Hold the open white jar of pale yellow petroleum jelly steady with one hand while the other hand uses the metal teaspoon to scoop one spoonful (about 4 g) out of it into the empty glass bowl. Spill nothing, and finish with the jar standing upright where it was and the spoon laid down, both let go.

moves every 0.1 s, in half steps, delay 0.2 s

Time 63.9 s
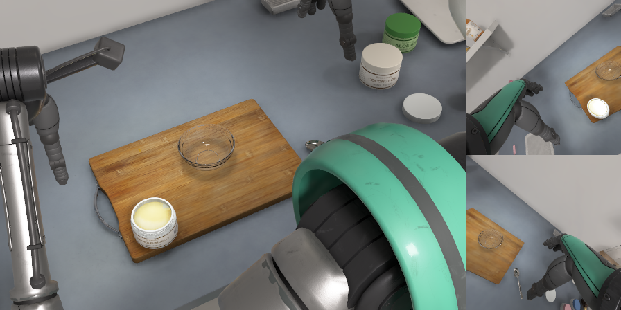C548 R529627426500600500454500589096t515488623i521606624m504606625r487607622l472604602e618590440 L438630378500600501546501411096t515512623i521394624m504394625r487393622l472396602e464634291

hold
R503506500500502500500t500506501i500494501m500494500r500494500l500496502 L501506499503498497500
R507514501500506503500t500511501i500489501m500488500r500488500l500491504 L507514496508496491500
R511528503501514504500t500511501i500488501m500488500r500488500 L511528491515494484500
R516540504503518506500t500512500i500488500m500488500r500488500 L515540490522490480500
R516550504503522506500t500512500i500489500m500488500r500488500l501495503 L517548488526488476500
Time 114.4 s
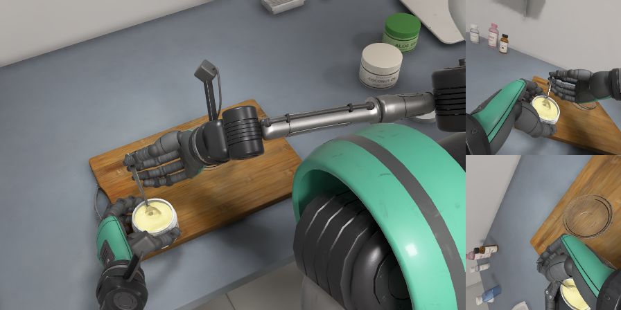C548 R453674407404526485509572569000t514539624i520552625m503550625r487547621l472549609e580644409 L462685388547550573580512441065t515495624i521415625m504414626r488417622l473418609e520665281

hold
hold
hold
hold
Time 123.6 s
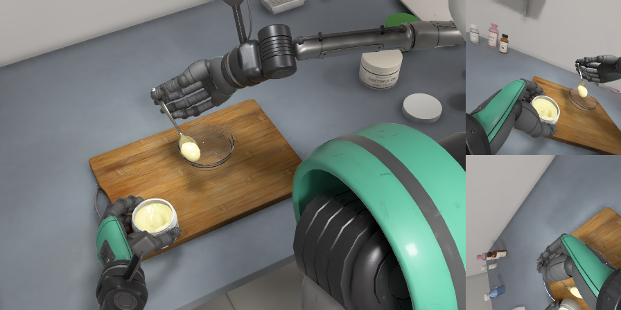C548 R464659431407526472495564577000t515539623i520552625m504550625r488547621l472549609e593630429 L462685388547550573580512441065t515495624i521415625m504414626r488417622l473418609e520665281

R515482496536492509500e524528495
R514484491537492511500e522534491
R511486486538494509500
R510488481538494509500
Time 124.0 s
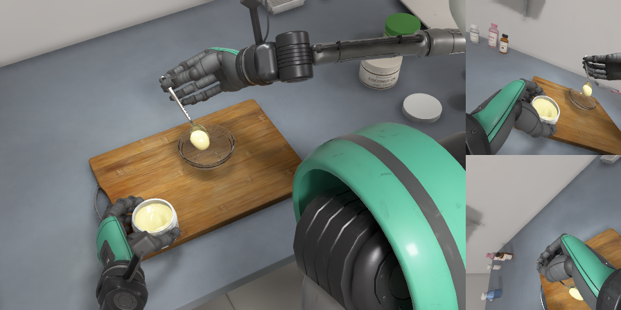C548 R468655433407526475487542590000t515539623i520552625m504550625r488547621l472549609e599634429 L462685388547550573579512441065t515495624i521415625m504414626r488417622l473418609e520665281

R508492474537494511500e514532486
R509496470536492509500e514542477
R509498470536492509500
R508498472538494509500e515540473
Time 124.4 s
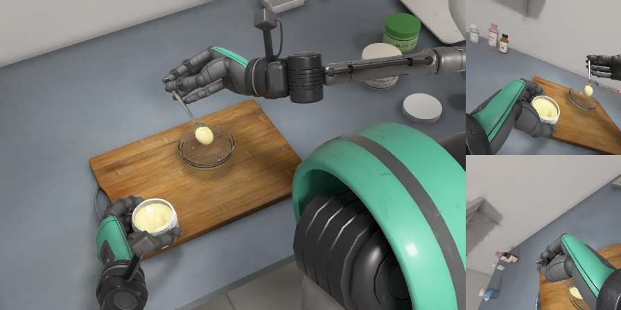C548 R470653429406526477481516597000t515539623i520552625m504550625r488547621l472549609e603640427 L462685388547550573580512441065t515495624i521415625m504414626r488417622l473418609e520665281

R509502470538494509500e516544469
R511502469537492511500
R512506470537492511500
R511508469537492511500
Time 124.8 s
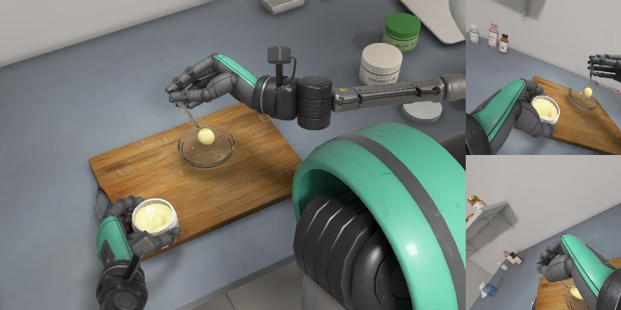C548 R472653423406526480476489596000t515539623i520552625m504550625r488547621l472549609e606648422 L462685388547550573579512441065t515495624i521415625m504414626r488417622l473418609e520665281

R511512469538494509500
R512512470536494509500
R512512476528494508500e515528473
R508510483523496505500e512524473
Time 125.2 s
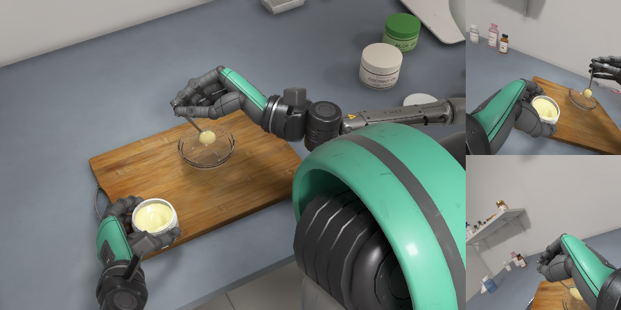C548 R474655417405525482473463589000t515539623i520552625m504550625r488547621l472549609e609654417 L462685388547550573579512441065t515495624i521415625m504414626r488417622l473418609e520665281

R504506490513498504500e507516482
Re501506493
R500500500
hold
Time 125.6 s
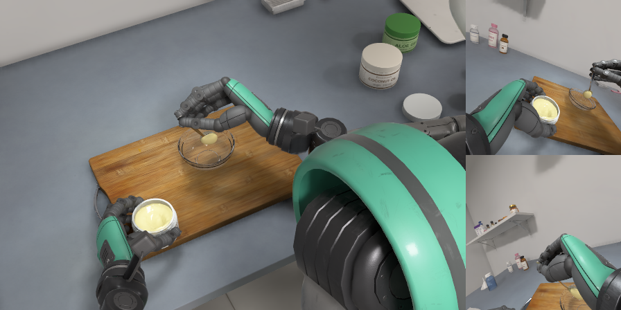C548 R476656414404524483473450582000t515539623i520552625m504550625r488546621l472549609e612659412 L462685388547550573579513441065t515495624i521415625m504414626r488417622l473418609e520665281

hold
hold
hold
hold
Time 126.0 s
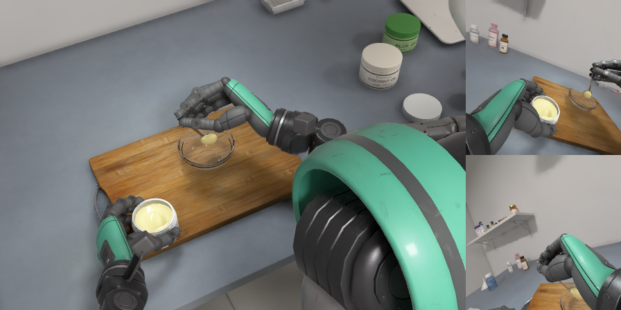C548 R476656414404523483473450582000t515539623i520552625m504550625r488546621l472549609e612659412 L462685388547550573580512441065t515495624i521415625m504414626r488417622l473418609e520665281

hold
hold
hold
hold
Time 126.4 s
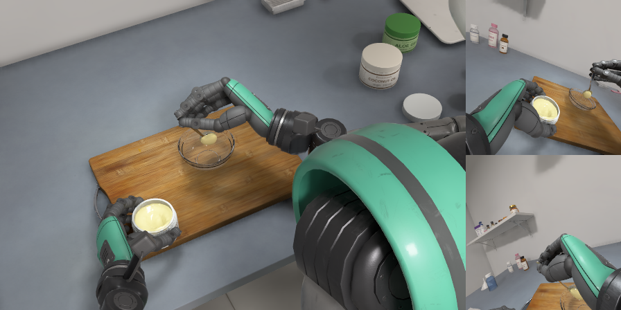C548 R476656414404523483473450582000t515539623i520552625m504550625r488546621l472549609e612659412 L462685388547550573580512441065t515495624i521415625m504414626r488417622l473418609e520665281

hold
hold
hold
R503506497
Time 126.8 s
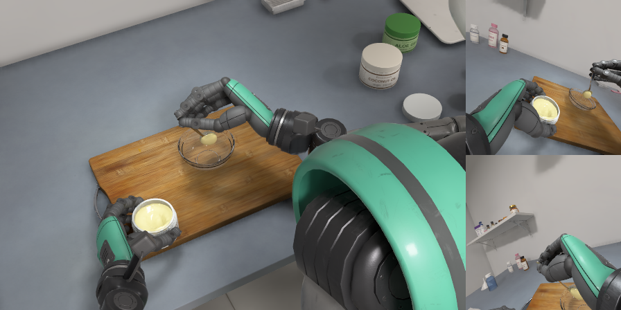C548 R476656414404523483473450582000t515539623i520552625m504550625r488546621l472549609e612659412 L462685388547550573580512441065t515495624i521415625m504414626r488417622l473418609e520665281

R504512493501500499500
R507522487t502517494i500486494m500495498
R508526483
R510528481
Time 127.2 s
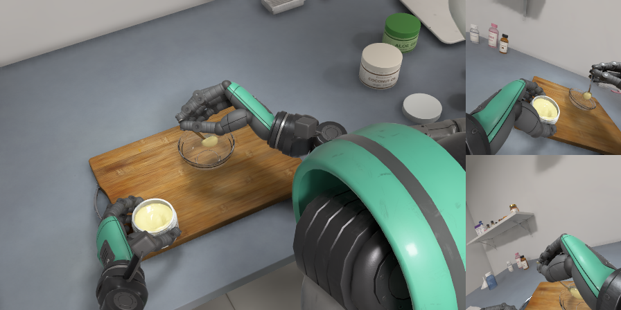C548 R476658413404524483473450582000t515539623i520552625m504550625r488546621l472549609e612660412 L462685388547550573580512441065t515495624i521415625m504414626r488417622l473418609e520665281

R510522481
R510516484
R507510487
R505504489
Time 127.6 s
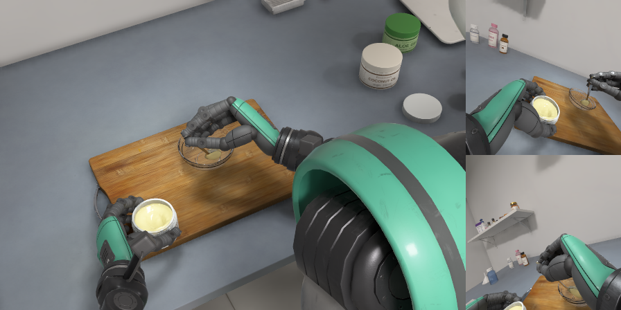C548 R478663409404524483473450582000t515539624i520551625m503550625r488546621l472549609e614662409 L462685388547550573580512441065t515495624i521415625m504414626r488417622l473418609e520665281

R504498487
R504492487
R504488487
R503486489
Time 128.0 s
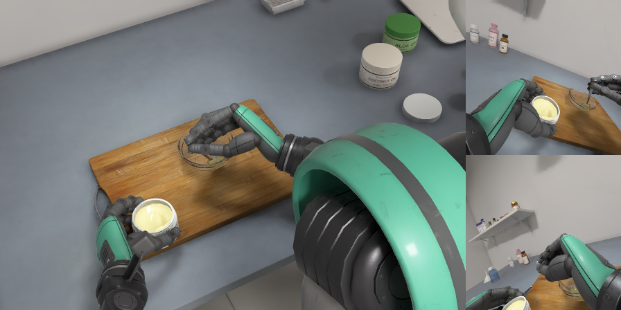C548 R479664407404524483473450582000t515539624i520551625m503550625r488546621l472549609e615663407 L462685388547550573580512441065t515495624i521415625m504414626r488417622l473418609e520665281

R501486490
R500486492
R500486492
R500486492
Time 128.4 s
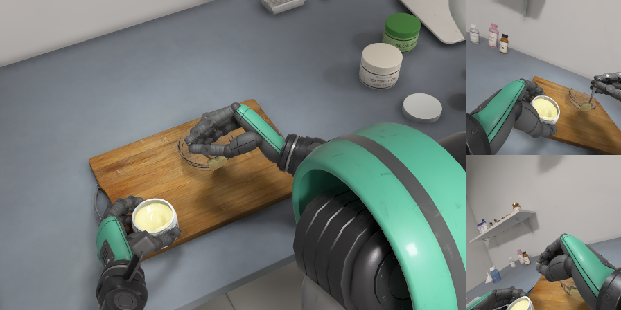C548 R479661405404524483473450582000t515538624i520551625m503550625r488547621l472549609e615663407 L462685388547550573580512441065t515495624i521415625m504414626r488417622l473418609e520665281

R498486493
R497488500t501518493i500488495m501496498e496494510
R496490507
R493494513
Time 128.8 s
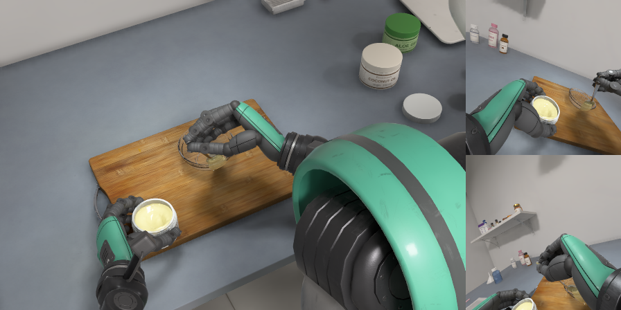C548 R479659403404524483473450582000t515538624i520551625m503550625r488547621l472549609e615663407 L462685388547550573580512441065t515495624i521415625m504414626r488417622l473418609e520665281

R492492514
R490488519
R489486523
R490486521
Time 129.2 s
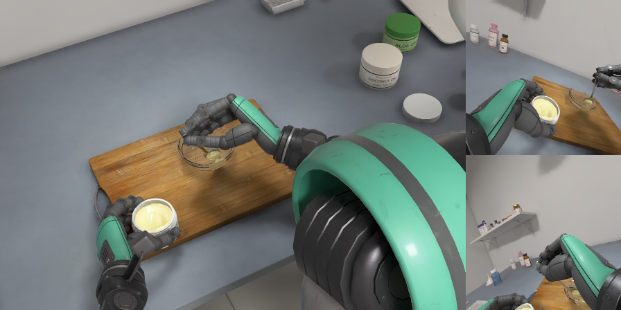C548 R478657406404524483473450582000t515539624i521551625m504550625r488546621l472549609e613662409 L462685388547550573580512441065t515495624i521415625m504414626r488417622l473418609e520665281

R493488516
hold
hold
hold
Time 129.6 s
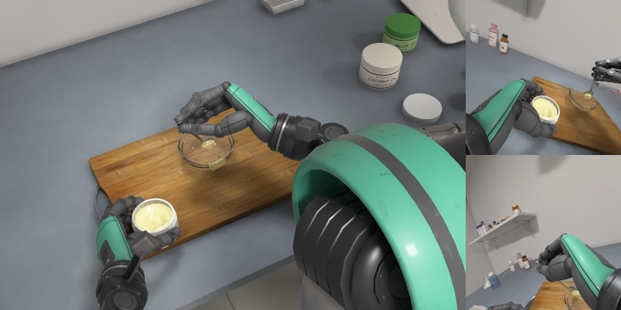C548 R476655410404524483473450582000t515539624i521551625m504550625r488546621l472549609e612660411 L462685388547550573580512441065t515495624i521415625m504414626r488417622l473418609e520665281

hold
R500500500
hold
hold
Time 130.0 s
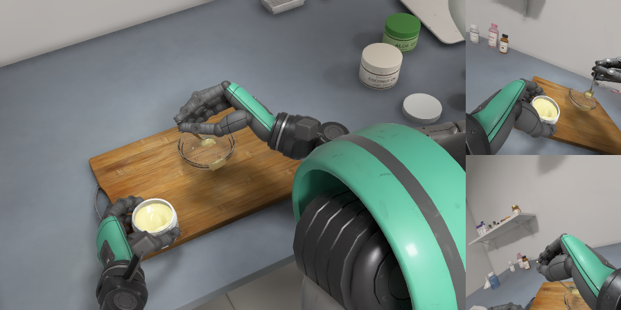C548 R476655410404524483473450582000t515539624i521551625m504550625r488546621l472549609e612660411 L462685388547550573580512441065t515495624i521415625m504414626r488417622l473418609e520665281

hold
hold
R501506499
R500516497
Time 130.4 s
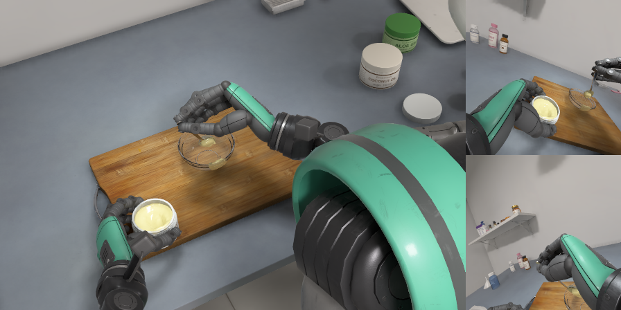C548 R476655410404524483473450582000t515539624i521551625m504550625r488546621l472549609e612660411 L462685388547550573580512441065t515495624i521415625m504414626r488417622l473418609e520665281

R500526497e501506490
R501532496e501506490
R504530493
R504524490499498501500
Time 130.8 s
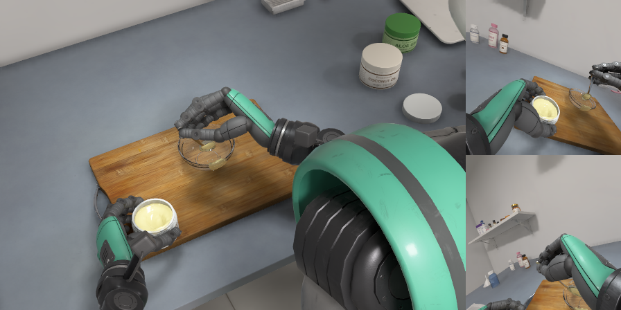C548 R476658409404524483473450582000t515539624i521551625m504550625r488546621l472549609e612661409 L462685388547550573580512441065t515495624i521415625m504414626r488417622l473418609e520665281

R505512489
R505506489500500500500
R507500490
R506498491
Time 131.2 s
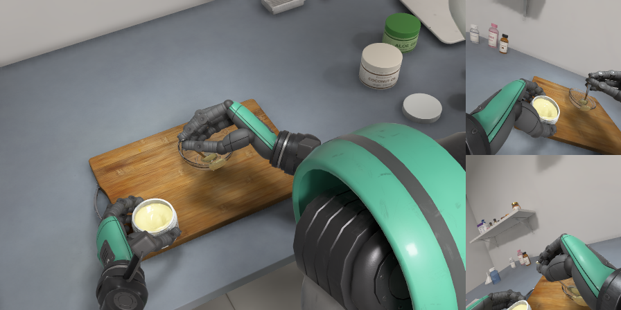C548 R477663407404523482472450582000t515539624i521551625m504550625r488546621l472549609e613663407 L462685388547550573580512441065t515495624i521415625m504414626r488417622l473418609e520665281

R504496493
R503498494
R500496497
R499494499
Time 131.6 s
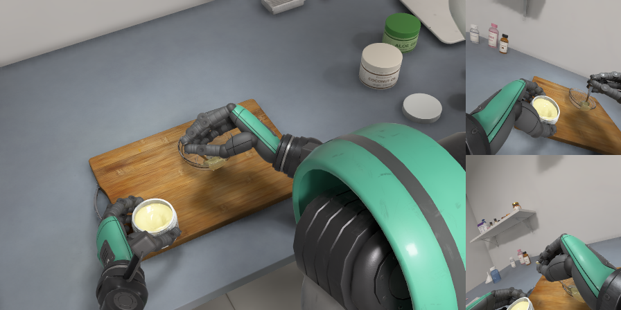C548 R478662406404523482473450582000t515539624i521551625m504550625r488546621l472549609e613663407 L462685388547550573580512441065t515495624i521415625m504414626r488417622l473418609e520665281

R497490497t502518492i499489495r500499499
R497490497
R496488499
R496488499
